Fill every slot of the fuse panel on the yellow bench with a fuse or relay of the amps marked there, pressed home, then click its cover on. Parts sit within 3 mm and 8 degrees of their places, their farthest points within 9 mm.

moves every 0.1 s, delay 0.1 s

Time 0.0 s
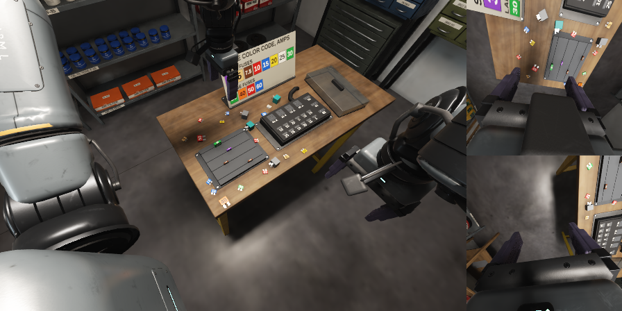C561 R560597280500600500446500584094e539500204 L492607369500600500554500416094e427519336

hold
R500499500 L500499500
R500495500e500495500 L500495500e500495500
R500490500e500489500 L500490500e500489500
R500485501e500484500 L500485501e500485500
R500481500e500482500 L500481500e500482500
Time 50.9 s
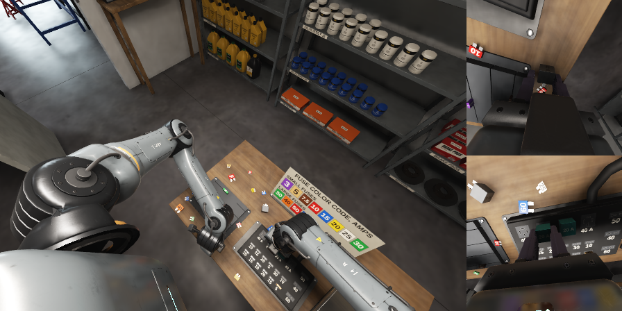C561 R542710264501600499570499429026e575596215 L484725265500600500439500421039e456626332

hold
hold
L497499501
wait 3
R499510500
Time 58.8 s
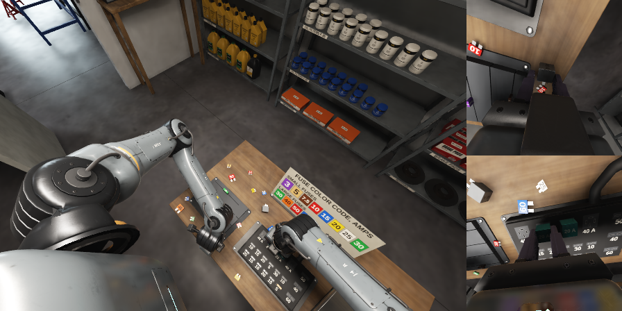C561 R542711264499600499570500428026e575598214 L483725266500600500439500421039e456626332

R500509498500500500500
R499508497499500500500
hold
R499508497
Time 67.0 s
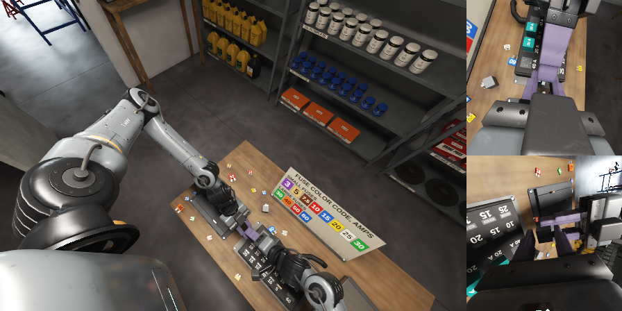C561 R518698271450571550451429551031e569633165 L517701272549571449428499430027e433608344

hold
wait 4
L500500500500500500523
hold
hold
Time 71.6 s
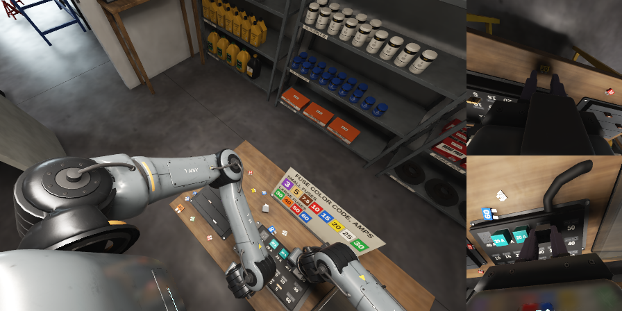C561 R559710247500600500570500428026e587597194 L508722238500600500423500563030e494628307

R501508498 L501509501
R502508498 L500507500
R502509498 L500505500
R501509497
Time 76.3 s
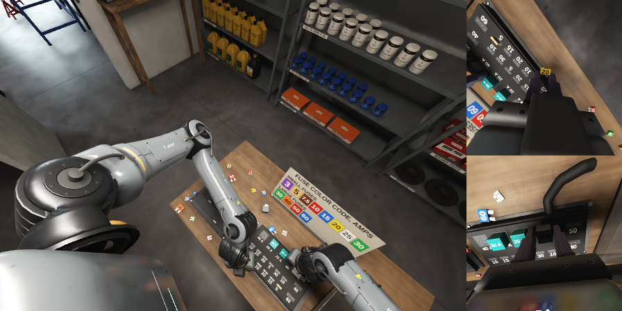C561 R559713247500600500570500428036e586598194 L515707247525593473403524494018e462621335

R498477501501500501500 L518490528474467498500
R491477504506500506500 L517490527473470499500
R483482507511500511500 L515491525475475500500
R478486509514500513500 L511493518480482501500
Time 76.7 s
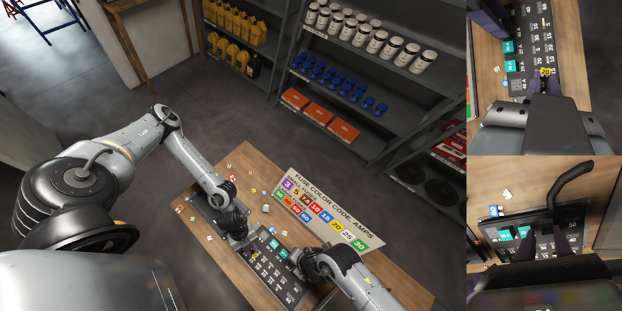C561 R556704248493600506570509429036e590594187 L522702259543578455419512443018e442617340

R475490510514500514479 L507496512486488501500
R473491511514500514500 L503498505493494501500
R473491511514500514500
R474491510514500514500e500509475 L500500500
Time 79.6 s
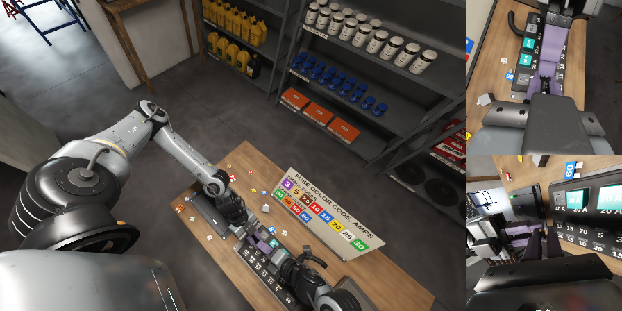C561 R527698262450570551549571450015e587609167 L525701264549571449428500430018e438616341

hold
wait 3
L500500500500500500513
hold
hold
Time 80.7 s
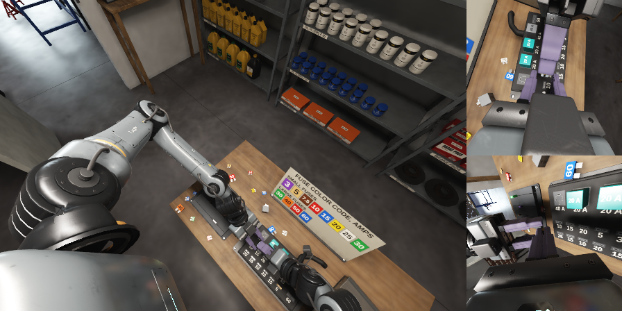C561 R527698262450570551549571450003e587609167 L525701264549571449428500430031e438616341

R507501490493506501500 L489498514502501500500
R509503485486514502500 L490499523508506501500
R507505483476523503500 L500504529517513502500e514486509
R505505483471530503500e501497511 L510508531522517503500e530489507
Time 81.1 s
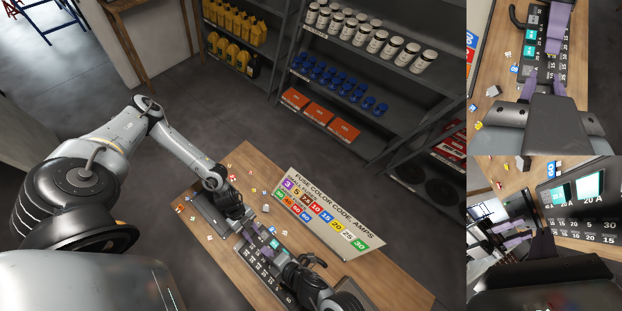C561 R530699256458580543534558426003e588608166 L522701273543578455422508438031e438611343

R504505483471534502500e499499518 L515509531524519504500
R503506482473536500500e498501520 L516510529523521506508
R503506483475537497500 L517509529522522507500
R503506483476538495500 L517509530521523508500
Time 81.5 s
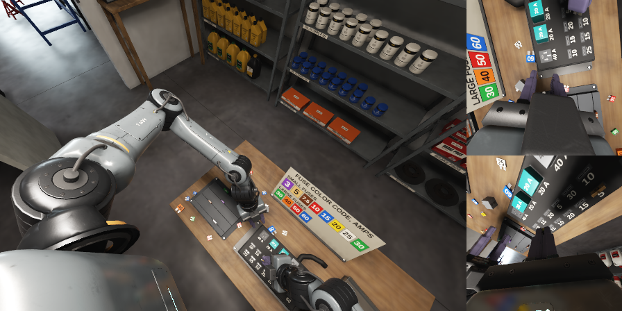C561 R532702248477594525485522404003e587608173 L529705286526593474406517470031e456608344

R502507483478539493500 L516509530519523510500
R502509484481537492500 L516509528517523510500
R502511486484534491500e486509533 L514509525515522510500
R501515490489525493500e489502531 L511510519512516509500
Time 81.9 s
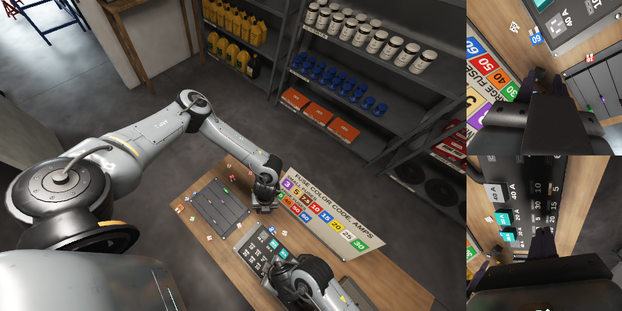C561 R533705241496600504436501423003e582613186 L536709298506600493401506508039e477605338

R500518496495512496500e494500518 L507511511507509506500
R500515498e497502506 L502511504503504503500
hold
hold
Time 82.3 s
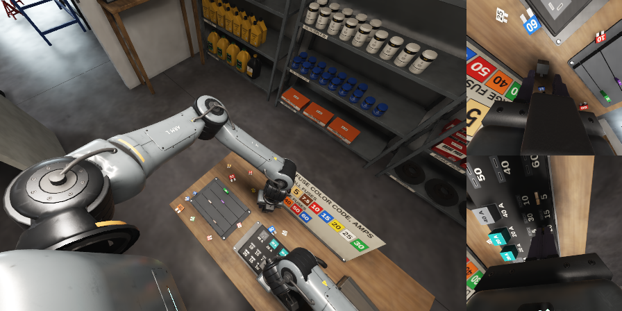C561 R533711240500600499428500430003e580613191 L538713302499600500401499517039e484606335

hold
hold
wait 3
R500502501 L502506504
R500504501 L504512507
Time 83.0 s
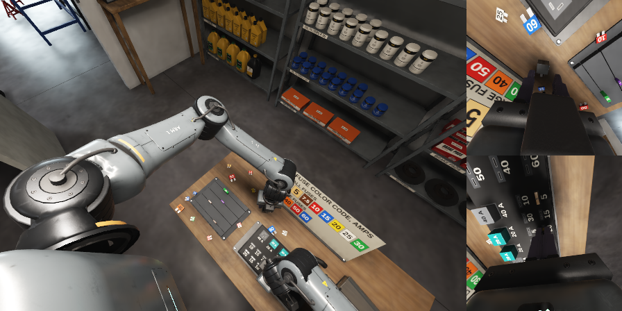C561 R533711240500600500428500430003e580613191 L538714302500600500401500517039e484606334

R499505500 L503518506
R500506499 L502522503
R501507498 L501519501
R502509497 L501513500500499499500
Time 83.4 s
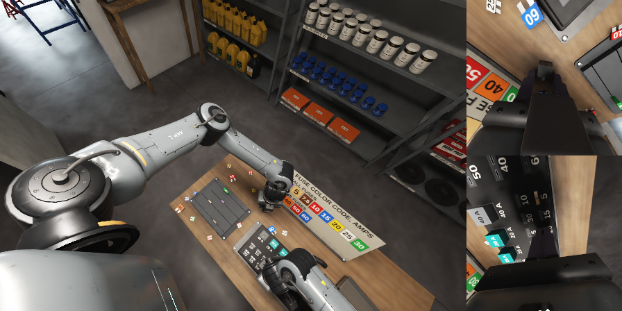C561 R533713240500600500429500430003e579614191 L539722304499600500401499517039e485610331

R502512497 L500508500
R502514496 L500506500
R502514497
R501514497
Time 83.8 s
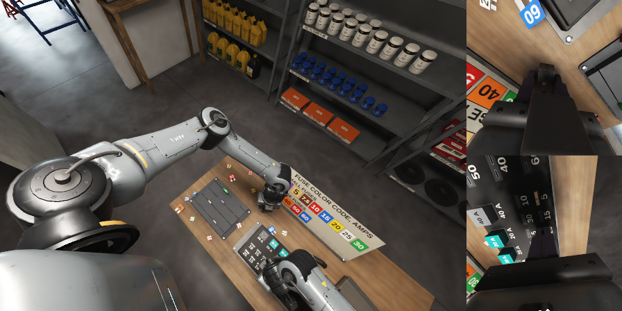C561 R533714240499600500429499430003e579615190 L539725304500600500401500516039e485612330

R500513499
R499513500 L499499500
R498513500
R498512501
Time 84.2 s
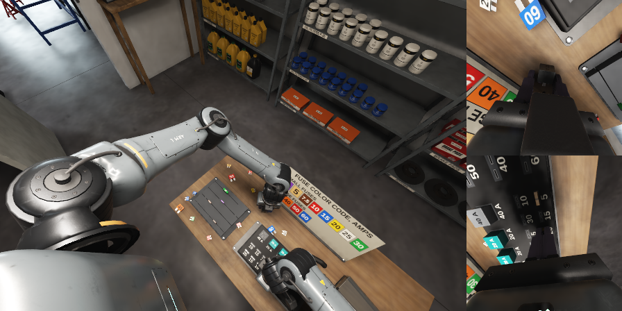C561 R533714240500600499429499430003e579615192 L539725304500600500401500516039e485612330

R499507500
R500503500 L499500501500500500478
R500502500
hold
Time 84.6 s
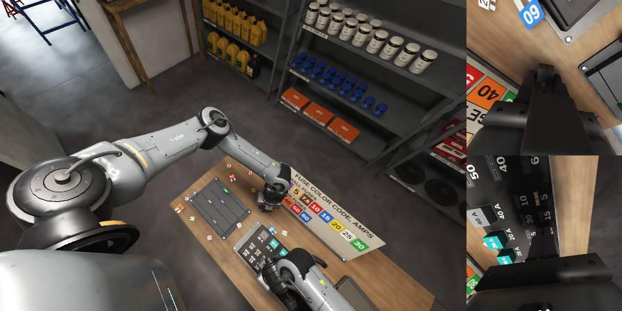C561 R533714240500600499429500430003e579615191 L539725304500600500401500516039e485612330

hold
hold
hold
hold
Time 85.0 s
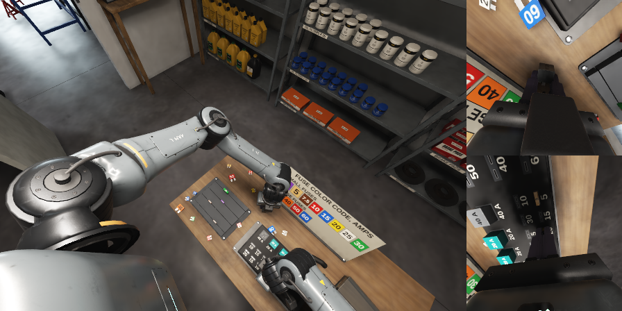C561 R533714240500600499429500430003e579615191 L539725304500600500401500516027e485612330

hold
R500500500500500500500
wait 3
R500501500500500500510 L499487499
L499474498499499500500
L497471495494491495500
L493476489488482491500
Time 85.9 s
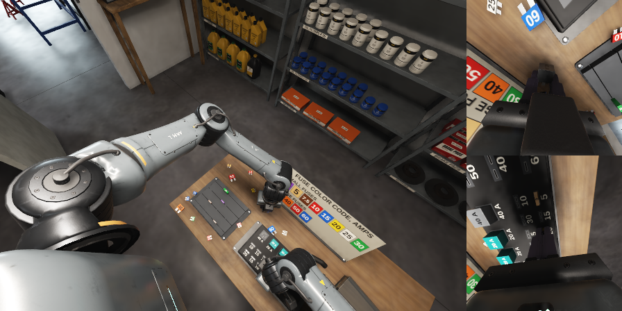C561 R533714240500600499429500430006e579615191 L539718303502600498401502513027e480608335

L488482484484478490500
L488486481483477490500
L487488480481477491500
R500498500 L486489480480478491500
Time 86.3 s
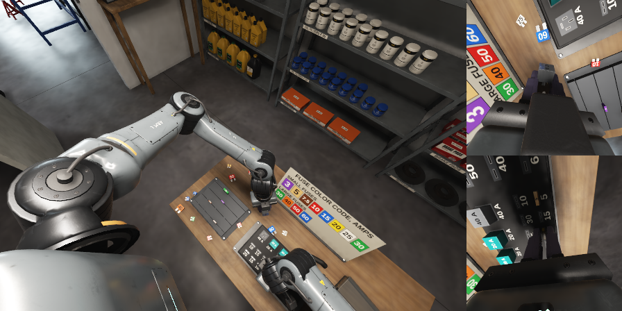C561 R533714240500600499429500430013e579615191 L534710296520596479404516478027e459609343

R500488501501501500500 L486489480479479493500
R500477504502504502500 L486489480477480494500e458499503
R499476513505518507500 L487489481478481495500
R496480523509532513500 L487490483480484496500
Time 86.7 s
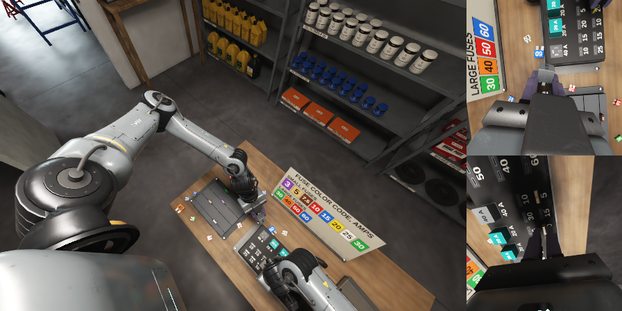C561 R533708242497600502424500435013e581613188 L528705287540582459418511444027e440609344

R496484528509537517500 L490492487484489498500
R497488532508538519525 L494495492489493499500
R497489535507537521500e498511477 L498497497494496499500
R496489533505536523500e496512480
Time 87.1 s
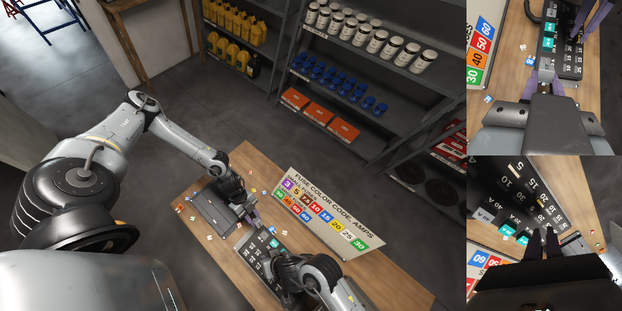C561 R531701255478595522403481485013e582617177 L524701283549571450428500430027e433609343

R497488533502535526500e492514484
R497489533501534527500e490516487
R497489531500531527500 L500501500
R497490527498526525500
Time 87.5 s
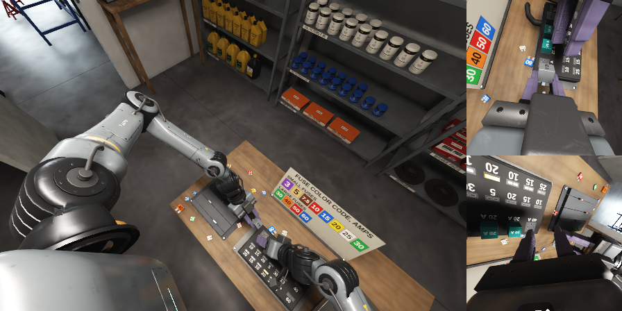C561 R529696269460582541422446532038e578624171 L524702282550571449429500430027e433610343

R498492521498519520500
R498494514499512514500
R499497506500506507500
hold
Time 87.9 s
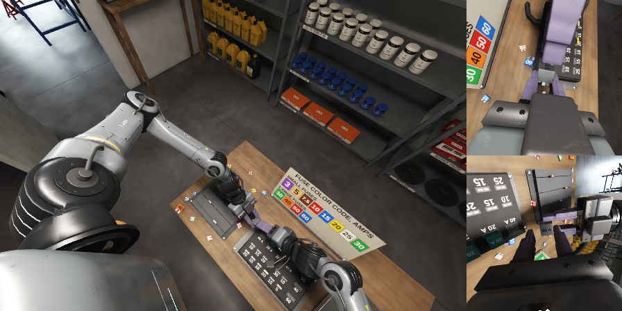C561 R529692277450571550450429551038e575627170 L524701282549571449429500430027e433610343

hold
hold
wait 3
R497505503
R494509507
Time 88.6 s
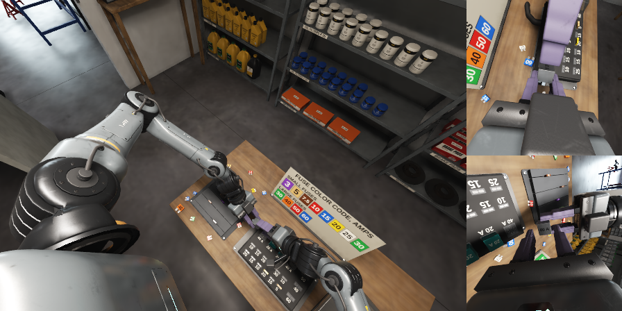C561 R529693278451570551451429551038e574628171 L524701282549571449429500430027e433610343

R492510508
R493509506
R495507504
R497504503
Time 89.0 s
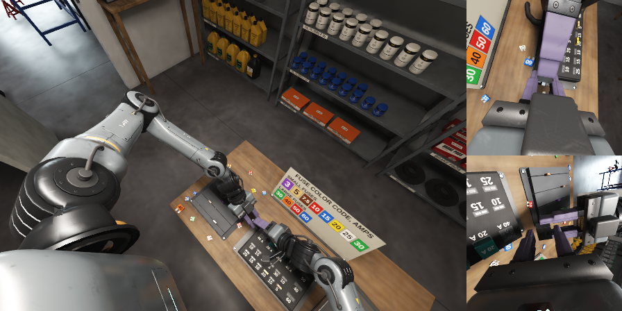C561 R526697280450570551451429551038e572630174 L524701282549571449429500430027e433610343

hold
hold
R500500500500500500461
hold
hold
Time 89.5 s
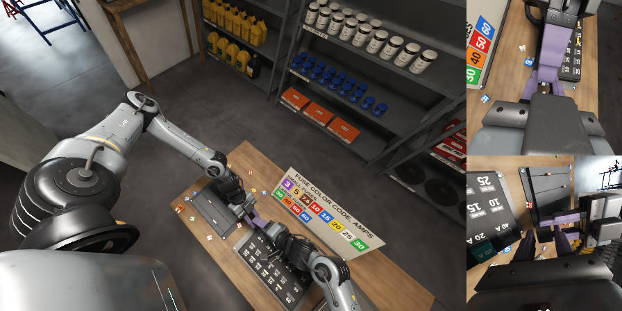C561 R525698281450570551451429551038e572630174 L524701282549571449429500430027e433610343

hold
hold
hold
hold
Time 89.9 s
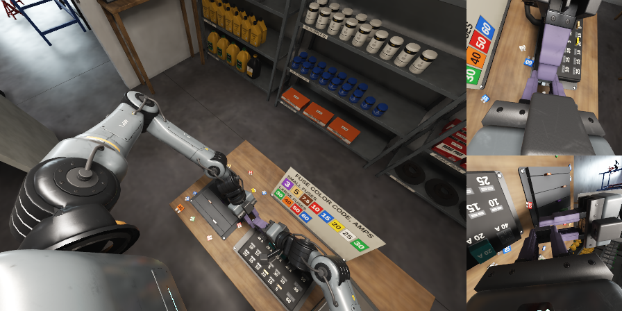C561 R525698281450570551451429550026e572630174 L524702282549571449429500430027e433610343

hold
L500500500500500500523
hold
hold
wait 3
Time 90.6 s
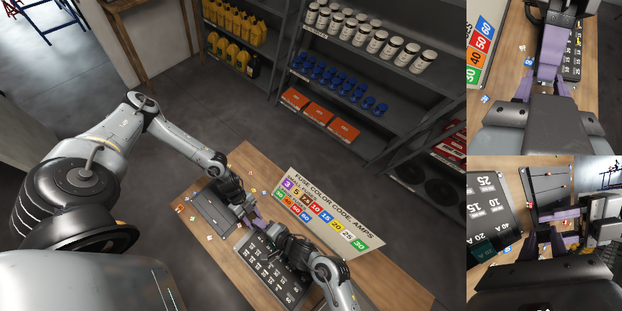C561 R525698281450571551451429551026e571630174 L524702282549571449429500430050e433610343

hold
hold
R504500496500499499500 L495497505
R512500488501497498500 L486493514
R514500485504489491500 L476494517507507497500
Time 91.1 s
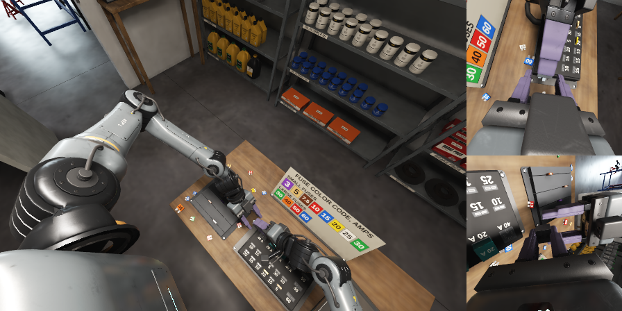C561 R528698279451571550449430549026e573629172 L521700285549571450429500430050e430607344

R509501490509477480500e514483505 L467499510520519493500
R504502496512468473500e514480516 L465505501529527490500
R503502497512465472500e512480520 L467510492532532489500
R504503496510464473500 L468513485532535491480
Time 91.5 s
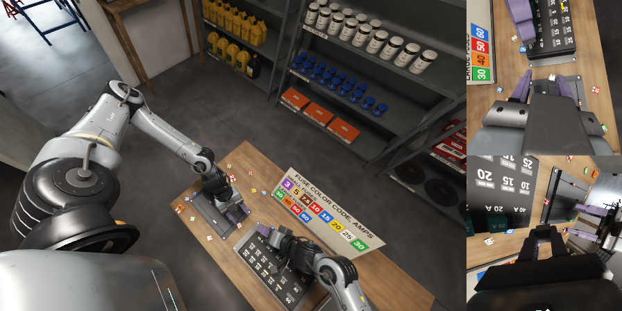C561 R530699276458580542414450508026e578621177 L507702286543582462411532467050e423602345

R504502496509462474500 L468514484531537493500
R502502498508461475500 L468514485530538496500
R502503498507460476500e506477528 L468514484529539498500
R502503498506459478500 L469513484528540499500
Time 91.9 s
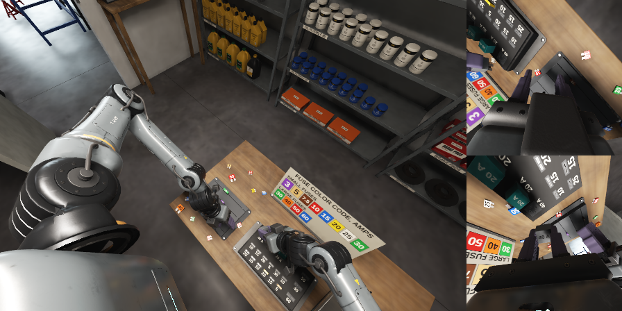C561 R532700274469590531415488450026e582612188 L492708279532593481415537537037e424606344

R502503498505458480500 L469512486527541501500e513515496
R501503498503458481500 L469512486524540504500
R502503499502457482500 L472513487522537506500
R502503499500456483500 L478513490517529505500
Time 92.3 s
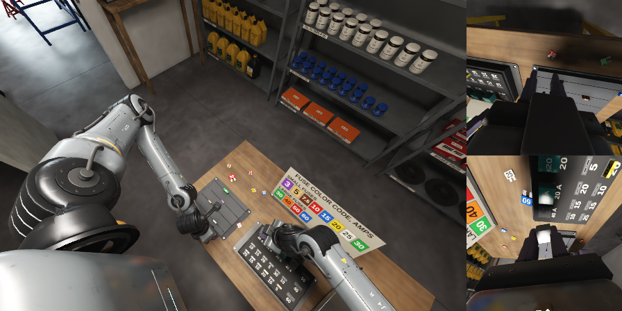C561 R532701274480596520464511408026e581603202 L479713273522598500454510588030e431613341

R501503498499456484500e488476536 L487514494510518504500
R502503499498456486500 L494512499504508502500
R502502498497455488500
R501503498496457490500
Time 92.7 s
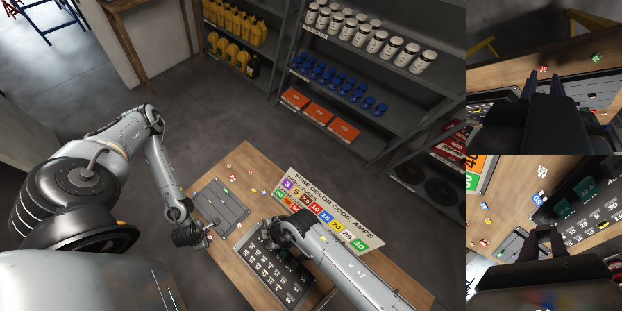C561 R533703273492599507533510406026e575594216 L475718271519598506469500595030e435617339

R501504499495460491500 L501500500500500500500
R502508499495471494500e484499517
R500514500498487497500e490512506
R499515499e495514500
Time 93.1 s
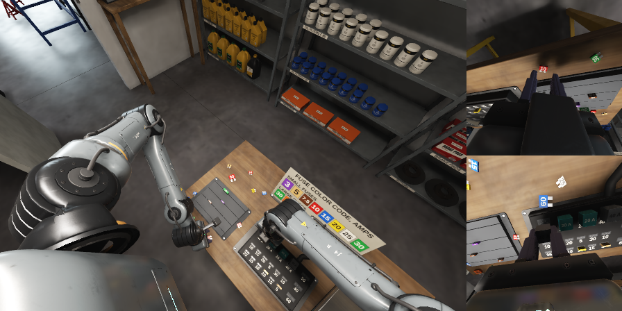C561 R534707272500600500570500428026e568593224 L475718271519598506469500595030e435617339

R500508500500500500500
L500499500
R500499500
hold
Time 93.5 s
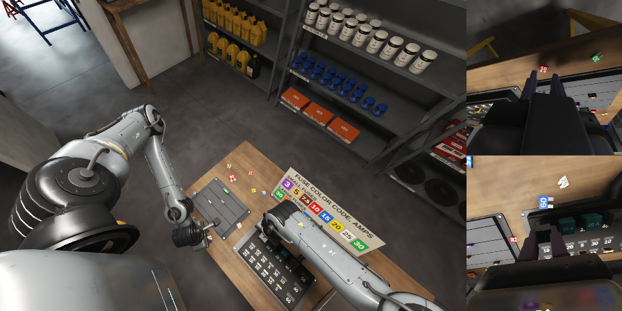C561 R534709272500600500570500428026e567595224 L475718271519598506469500595030e435617339

hold
hold
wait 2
R500502500 L504504501
R500504500e500508497 L507508501
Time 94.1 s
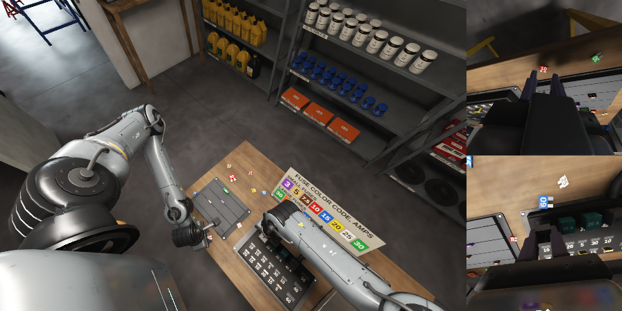C561 R534709272500600500570500428026e567595224 L476719271519598506469500595030e435618339

R500505500e501511494 L509511501500501500500
R500506500e500510495 L509513502
R501506499 L505511501
R502508498 L501508500
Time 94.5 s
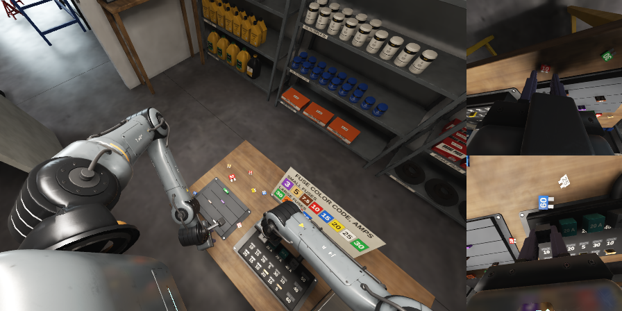C561 R534711272500600500570500428026e567599222 L479724272519598506470500595030e438620338

R503510498 L500507500
R503510497 L500506499
R502510497
R501510497
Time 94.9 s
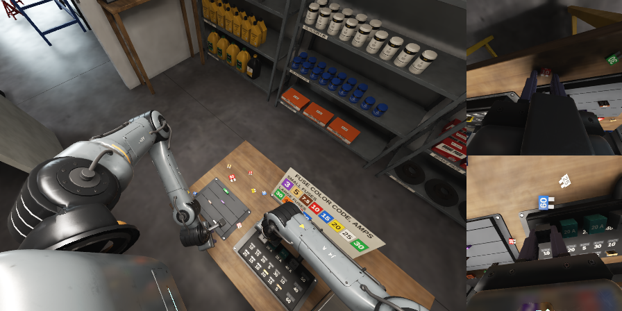C561 R534712272499600500570501428026e567600222 L479726272519598506470500595030e439621337

R500510498
R499510500
R499510501
R499510501
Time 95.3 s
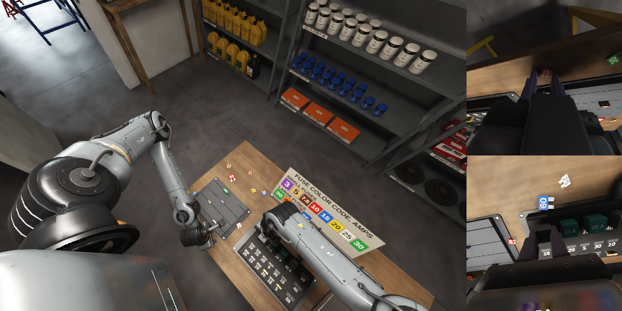C561 R534712272500600499570499428026e566600223 L480726272519598506470500595030e439621337

hold
R499510501
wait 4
L498499501
hold
hold
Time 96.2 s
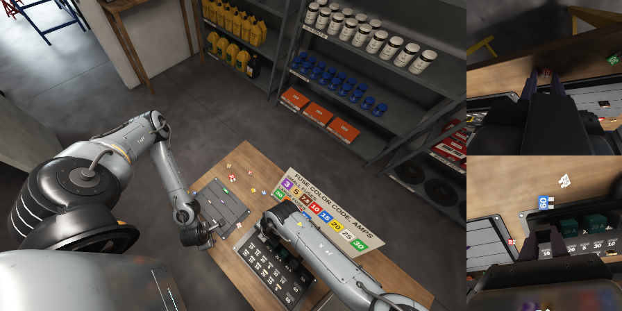C561 R534712272500600498570499428026e566600223 L479726272519598506470500595030e438621337

hold
R500513500
R500515499
hold
hold
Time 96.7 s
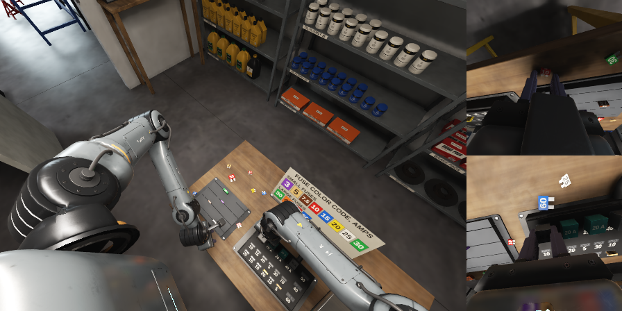C561 R534713272500600499570499428026e566601222 L479726272519598506470500595030e438621337

R500506500
R500502500 L499500500500500500479
R500501500
hold
